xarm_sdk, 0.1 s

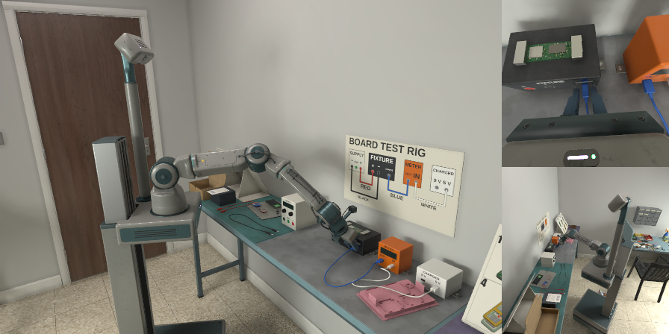R 792 -159 42, 54 29 -79, 46 -89 -1, 21. Base. Camera 332 -1324 701, 6 97 -26, 100 -7 -4
arm.set_servo_cartesian([791.9, -159.3, 42.1, -179.6, -37.6, 27.4])
arm.set_gripper_position(164)
base.move(0.0, 0.0, 0.0)

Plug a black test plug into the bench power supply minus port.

arm.set_servo_cartesian([791.7, -158.1, 42.9, -179.6, -37.6, 27.4])
